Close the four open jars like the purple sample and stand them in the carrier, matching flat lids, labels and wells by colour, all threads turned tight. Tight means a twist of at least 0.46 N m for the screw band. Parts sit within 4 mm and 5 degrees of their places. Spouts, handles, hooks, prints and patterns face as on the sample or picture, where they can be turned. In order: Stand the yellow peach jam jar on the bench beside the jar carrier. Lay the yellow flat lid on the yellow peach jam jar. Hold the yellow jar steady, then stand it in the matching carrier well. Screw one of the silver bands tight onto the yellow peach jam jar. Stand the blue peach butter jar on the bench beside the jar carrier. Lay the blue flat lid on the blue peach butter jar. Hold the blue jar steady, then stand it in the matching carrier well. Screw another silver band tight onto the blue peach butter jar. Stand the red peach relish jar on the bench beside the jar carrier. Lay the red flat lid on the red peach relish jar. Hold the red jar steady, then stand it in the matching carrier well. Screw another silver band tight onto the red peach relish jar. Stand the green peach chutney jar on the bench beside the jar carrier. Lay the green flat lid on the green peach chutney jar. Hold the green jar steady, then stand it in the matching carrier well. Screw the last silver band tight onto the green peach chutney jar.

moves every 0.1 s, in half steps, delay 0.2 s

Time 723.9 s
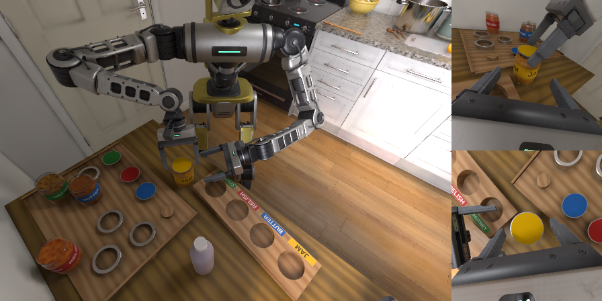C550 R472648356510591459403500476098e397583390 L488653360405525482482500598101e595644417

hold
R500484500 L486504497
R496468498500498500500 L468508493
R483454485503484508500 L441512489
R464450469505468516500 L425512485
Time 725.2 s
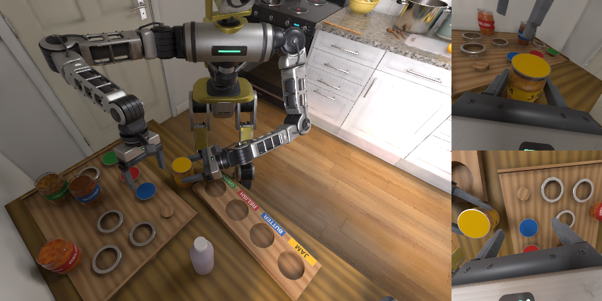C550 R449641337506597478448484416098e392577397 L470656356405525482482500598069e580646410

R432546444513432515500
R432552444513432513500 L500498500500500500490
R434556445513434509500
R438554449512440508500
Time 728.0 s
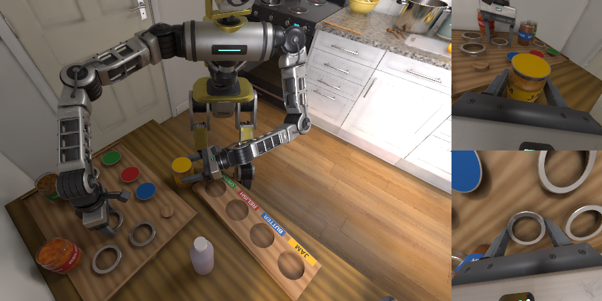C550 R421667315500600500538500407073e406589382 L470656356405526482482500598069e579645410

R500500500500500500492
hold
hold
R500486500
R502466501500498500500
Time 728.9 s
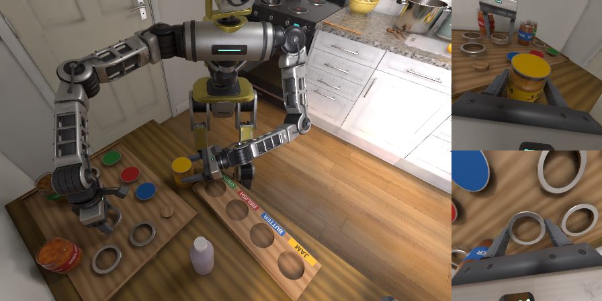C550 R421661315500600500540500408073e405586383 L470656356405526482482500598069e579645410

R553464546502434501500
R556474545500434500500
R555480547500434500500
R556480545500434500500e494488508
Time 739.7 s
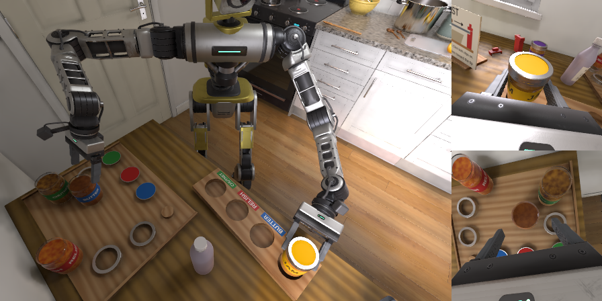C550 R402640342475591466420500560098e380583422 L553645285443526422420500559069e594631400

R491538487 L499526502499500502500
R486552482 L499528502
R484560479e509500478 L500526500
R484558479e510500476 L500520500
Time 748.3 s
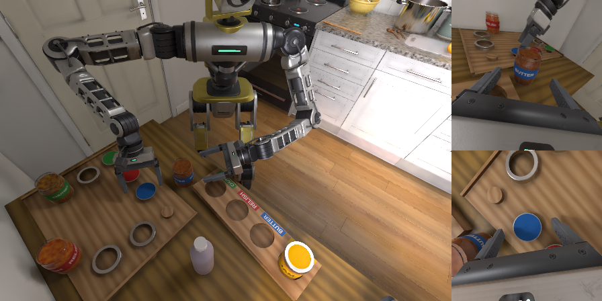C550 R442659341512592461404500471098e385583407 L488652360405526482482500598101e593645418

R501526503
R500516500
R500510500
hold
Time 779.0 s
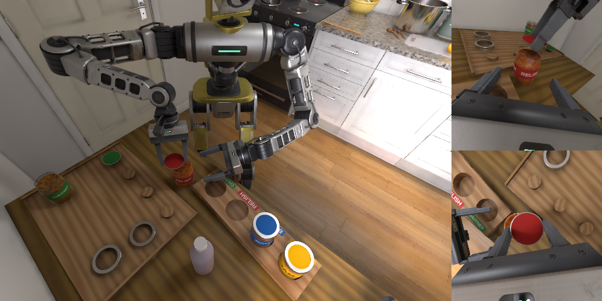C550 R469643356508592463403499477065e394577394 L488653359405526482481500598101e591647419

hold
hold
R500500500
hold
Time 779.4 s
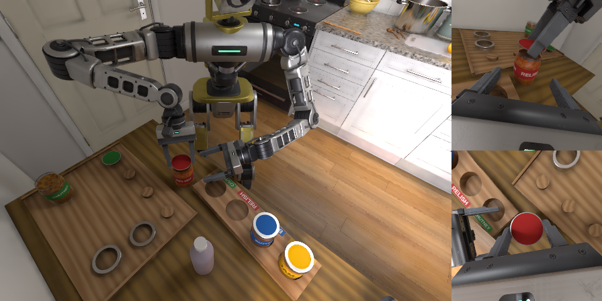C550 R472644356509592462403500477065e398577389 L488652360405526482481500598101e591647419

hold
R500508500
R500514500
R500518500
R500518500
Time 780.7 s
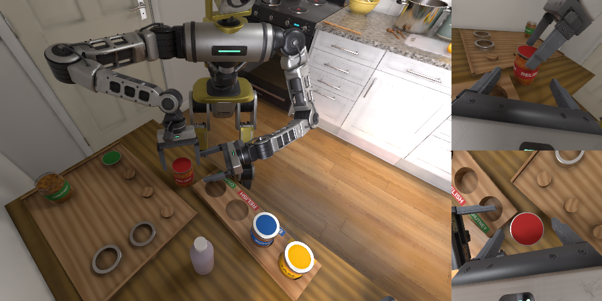C550 R472648356509592463403500476098e398579389 L488653360405526482481500598101e591647419

hold
R500486500e502486501 L486506497
R497468496502498501500 L468510493
R488454479505486507500 L444514488
R479450456506472514500 L427514484
R472468435509458518500 L435510488
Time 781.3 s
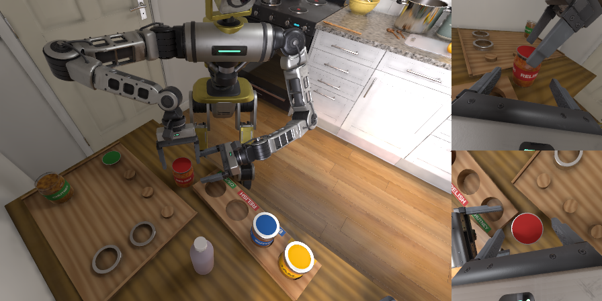C550 R472645355509592463403500475098e398577390 L484654359405526482481500598101e589647418

R465492422513448520500 L456504490
R460510418514442520500 L477502493
R460520418514442520500 L490500497500500500460
R460530418514442518500
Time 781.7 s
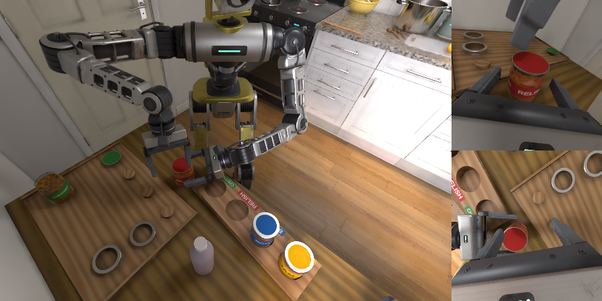C550 R466638343507596472415492449098e398573390 L471656356405526482482500598101e578648414

R462540419514442516500
R463548421513444513500
R466554425513446511500 L500500500
R466558430512448508500
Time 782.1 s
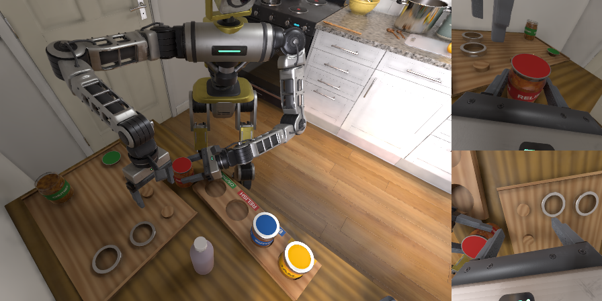C550 R457645325504599486445490417098e405576383 L470656356405526482482500598069e577648413

R467558435513452506500 L500500500500500500490
R476546450509464504500
R485530468504478504500
R492514485501488503500
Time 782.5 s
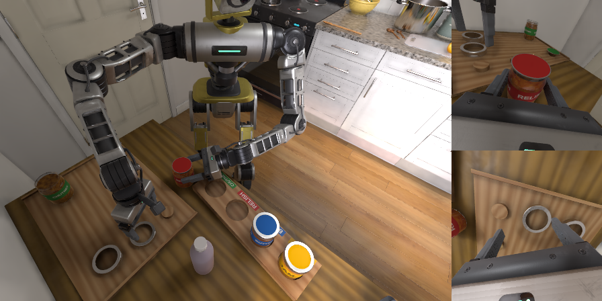C550 R450656310501600498480498402098e418584374 L470656356405526482481500598069e577648413

hold
hold
hold
hold
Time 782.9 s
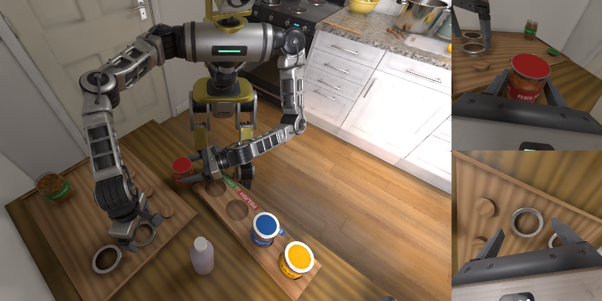C550 R448661306500600500491500400098e423588372 L470656356405526482481500598069e577648413

R501512498
R501524498
R500530500
R498526499
R500520500
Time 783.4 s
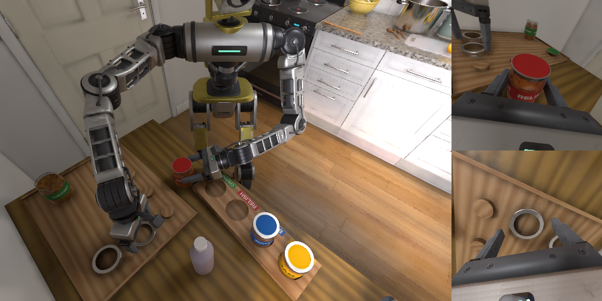C550 R448663306500600500491500400098e424589371 L470656356405526482481500598069e577648413

R500510500
R500504500
hold
hold
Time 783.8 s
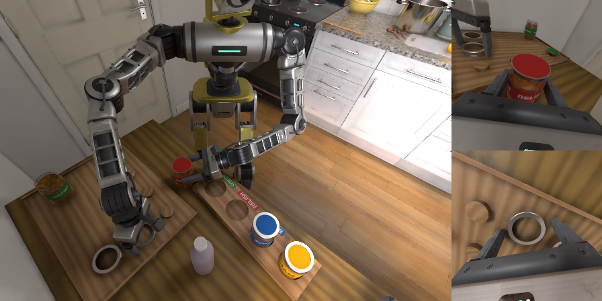C550 R448667306500600500491500400098e425591371 L470656356405526482482500598069e577648413

R500500500500500500469
hold
hold
hold
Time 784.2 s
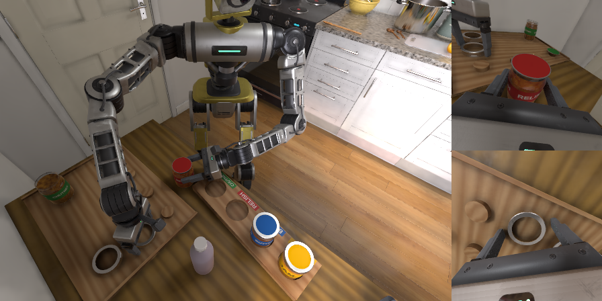C550 R448668306500600500491500400080e425591371 L470656356405526482482500598069e577648413

hold
R500498500500500500493
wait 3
R500486500
R500468500
R503440504500494500500
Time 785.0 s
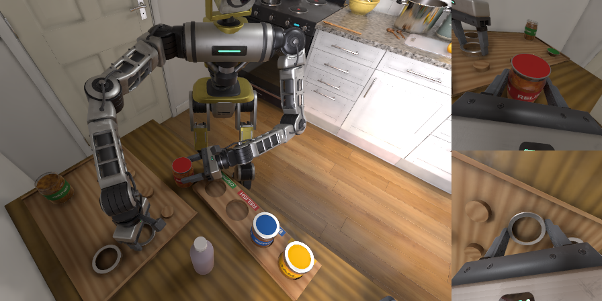C550 R448667306500600500491500400073e425591371 L470656356405526482482500598069e577648413

R505422512500482500500e479450507 Le502500501
R512428526500462500500
R516450539502444501500
R521470544500436500500
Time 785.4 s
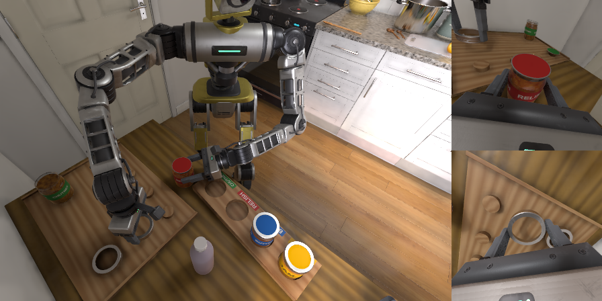C550 R449654308500600499500499400073e422584372 L470656356405526482482500598069e577648413

R523478545501434498500
R520482546503434499500
R520482546502434501500
R521482544500434500500
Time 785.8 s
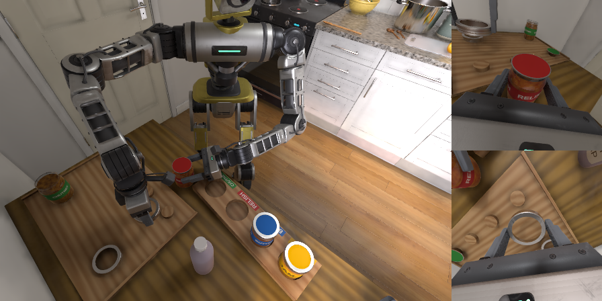C550 R453647317500600500546500411073e415579376 L470656356405526482482500598069e577648413

R521484544500434500500
R521486544500434500500
R520488546500434500500e486490511
R520490546502434501500e488488510
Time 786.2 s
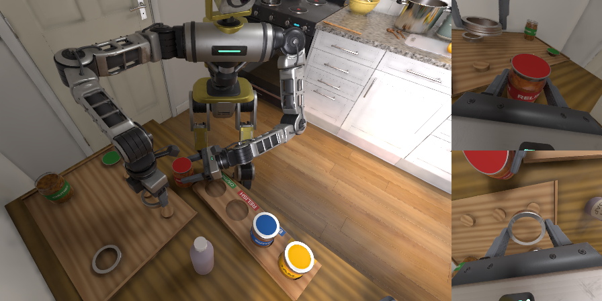C550 R458644327500600499583500444073e410577379 L470656356405526482482500598069e577648413

R521494544502436501500
R523496545500436500500
R522498546500434500500
R520500546502434501500
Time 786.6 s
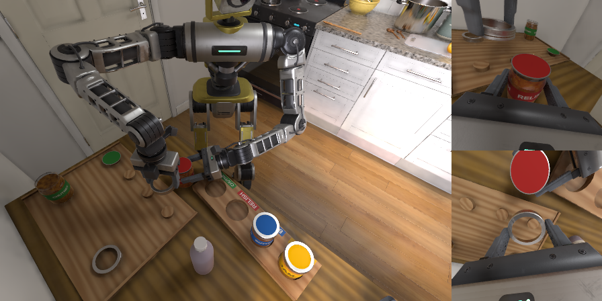C550 R462642336500600500599500489073e408575381 L470656356405526482482500598069e577648413

R521502544503434499500
R521502544501434498500
R521500544500434500500e499494502
R519500543500438500500e499492502
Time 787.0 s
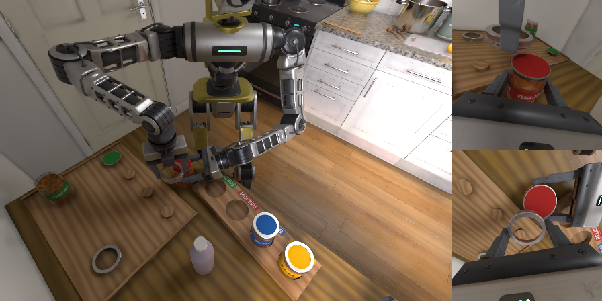C550 R467642346500600500592500538073e406576382 L470656356405526482482500598069e577648413

R519500538500442500500
R513502529500458500500
R509500518502474501500
R505500509502488501500
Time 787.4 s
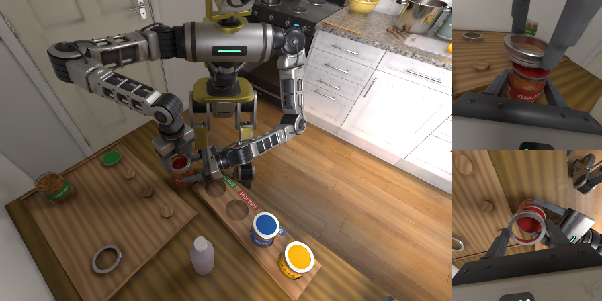C550 R471642354500600500567500574073e406575383 L470656356405526482482500598069e577648413

R501500503500496500500
hold
hold
hold
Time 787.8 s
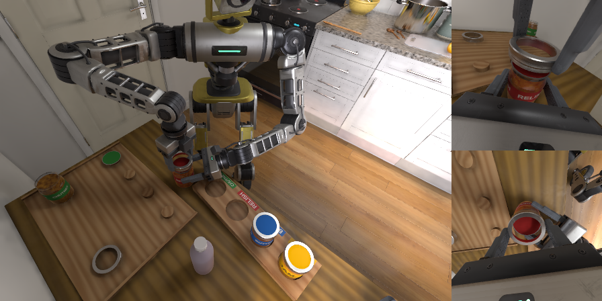C550 R472642356500600500560500580073e406575383 L470656356405526482482500598069e577648413

R499508502
R499518502
R501522503
R502520501
R500514500
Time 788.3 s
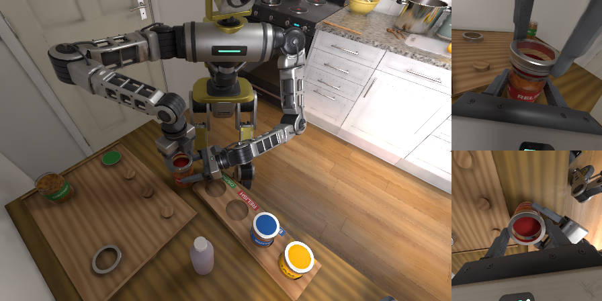C550 R472644356500600500561500580073e406576383 L470656356405526482482500598069e577648413

R498508499
R500504500
hold
R500500500
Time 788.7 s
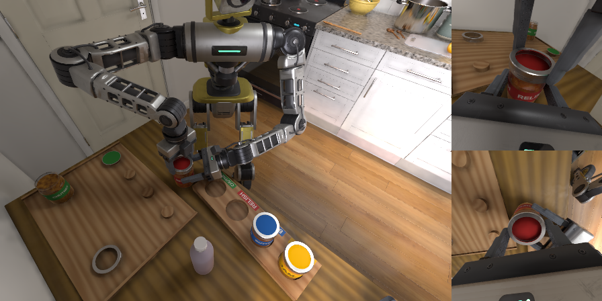C550 R472647356500600500561500580073e406578382 L470656356405526482482500598069e577648413

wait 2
R500506500
R500512500500502500500
R500512500500512500500
R500508500500530500500
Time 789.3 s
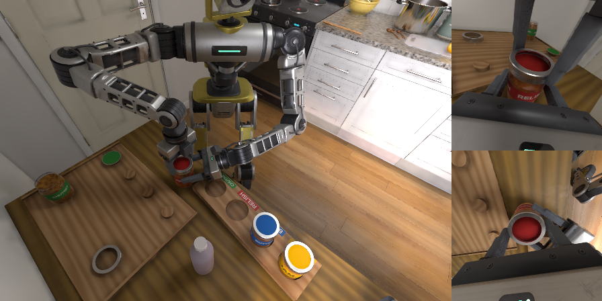C550 R472648356500600500561500580073e406578382 L470656356405526482482500598069e577648413

R500508500500556500500
R500508500500580500500e500496500
R500508500500596500500
R500508500500604500500
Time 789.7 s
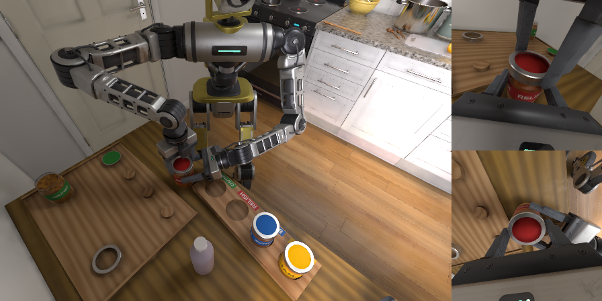C550 R472648356500600500576500564073e406578382 L470656356405526482482500598069e577648413

R498508499500606500500
R498506499500608500500
R498506499500608500500e497500501
R498506499500606500500
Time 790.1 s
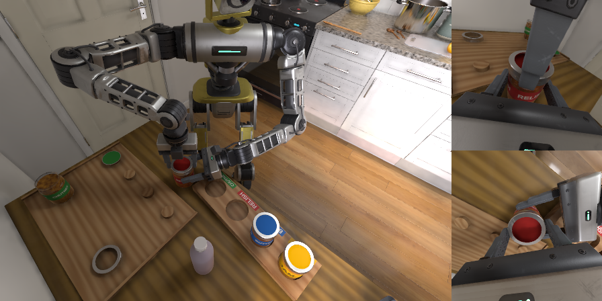C550 R472648356500600500600500497073e406578382 L470656356405526482481500598069e577648413

R498506499500606500500
R497506501500608500500e500502500
R497506501500608500500
R497506501500606500500
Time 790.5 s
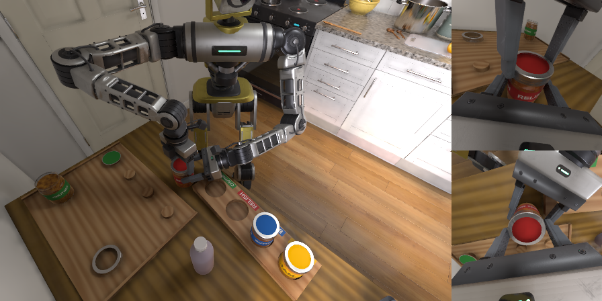C550 R472648356500600500569500428073e406578382 L470656356405526482482500598069e577648413

R497504501500606500500e496498503
R497504501500608500500
R497504501500608500500
R497504501500606500500
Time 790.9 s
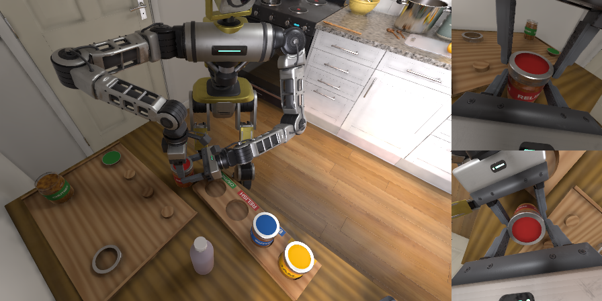C550 R472649356500600500499500400073e406578382 L470656356405526482482500598069e577648413

R497504501500606500500e500498500
R497504501500606500500
R499504502500606500500
R499502502502606501500
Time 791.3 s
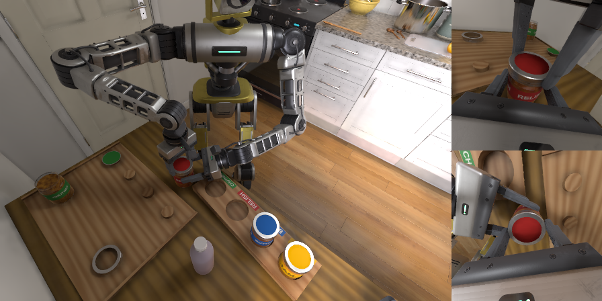C550 R472649356500600500429500430073e406578382 L470656356405526482482500598069e577648413

R499502502502606501500e497498501
R499502502500604500500
R499502502500594500500
R499502502500582500500
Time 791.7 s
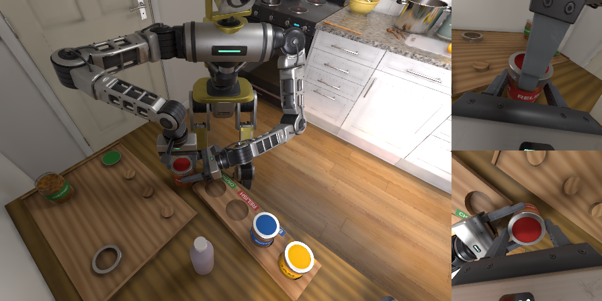C550 R472649356500600500400500500073e406578382 L470656356405526482482500598069e577648413

R499502502500566500500
R499502502500552500500e503494499
R499500502501540498500
R499500502501532498500
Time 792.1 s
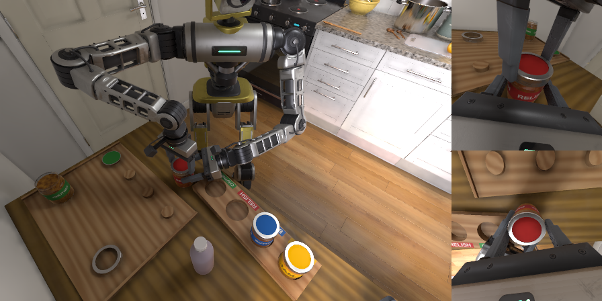C550 R472649356500600499418500557073e406579382 L470656356405526482482500598069e577648413

R500500500500522500500
hold
hold
hold
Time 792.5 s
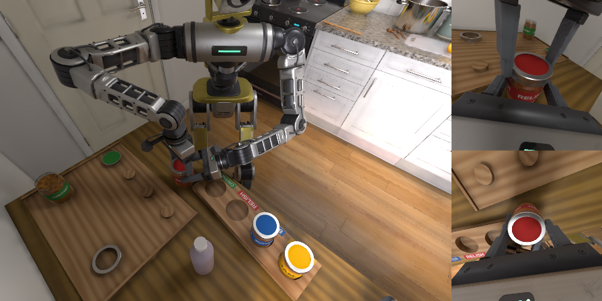C550 R472649357500600500433501574073e406578382 L470656356405526483483500599069e577648413

R498500499500514500500
R498500499500524500500
R500500500500530500500
R500500500500530500500
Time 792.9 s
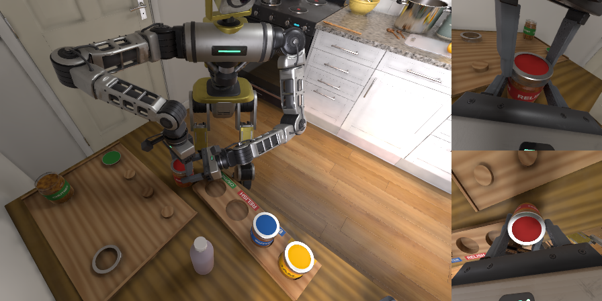C550 R472649357500600500435500576072e406578382 L470656356405526484483500599069e577648413

R502500501500522500500
R500500500500514500500
R500500500500510500500
R500500500500510500500
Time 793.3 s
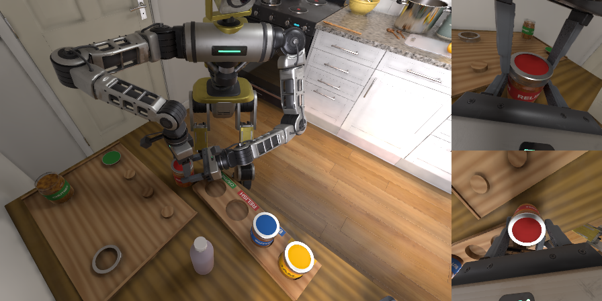C550 R472649357500600500446500584073e406578382 L470656357405526485485500599069e577648412

R500500500500510500500
R500500500500510500500
hold
hold
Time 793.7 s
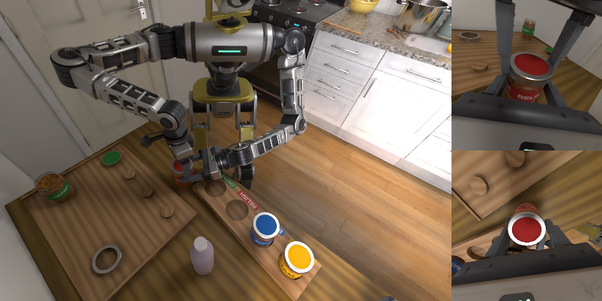C550 R472649357500600500449500586073e406578382 L470656356405526485484500599069e577648412

R500500500500514500500
R500500500500522500500
R500500500500524500500
R500500500500522500500
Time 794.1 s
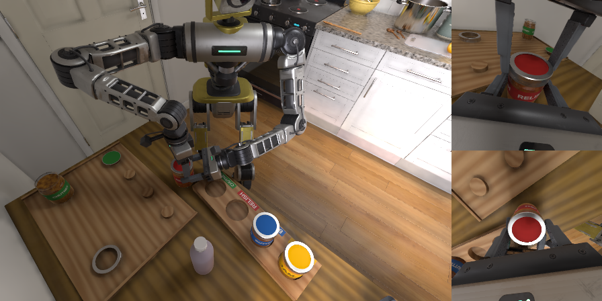C550 R472649357500600500451500587073e406578382 L470656356405526485484500599069e577648412

hold
hold
hold
R500500500500510500500
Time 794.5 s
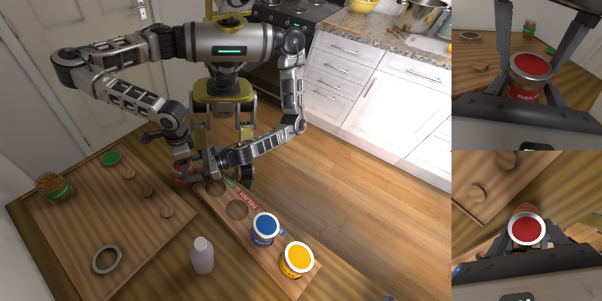C550 R472649356500600500462500592073e406578382 L470656356405526484483500599069e577648412

R500500500500518500500
R500500500500520500500
R500500500500518500500
R500500500500512500500
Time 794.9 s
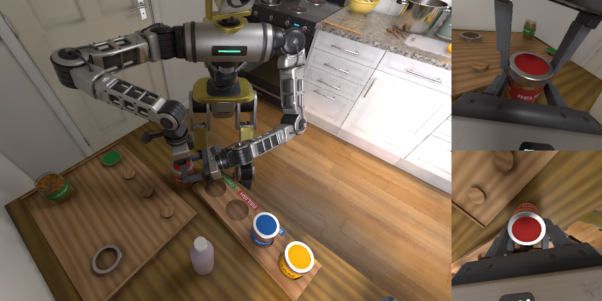C550 R472649356500600500467500594073e406578382 L470656356405526484483500599069e577648413

hold
hold
R498500499500514500500
R498500499500520500500
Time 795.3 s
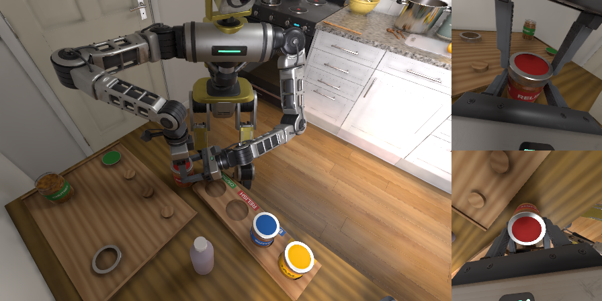C550 R472649356500600500473500596072e406578382 L470656356405526484484500599069e577648412

R500500500500524500500
R500500500500524500500
R502500501501518498500
hold
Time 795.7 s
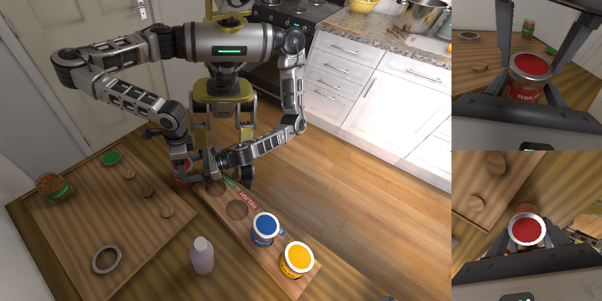C550 R472649356500600500480500598072e406579382 L470656357405526486485500599069e577648412

R500500500500508500500
hold
R501500498500508500500
R501500498500516500500
R500500500500522500500
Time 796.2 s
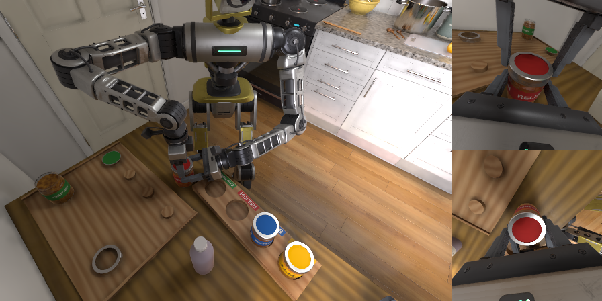C550 R472649357500600500485500599073e406579382 L470656357405526485485500599069e577648412

R500500500500524500500e503492499
R500500500500522500500
R500500500500516500500
hold
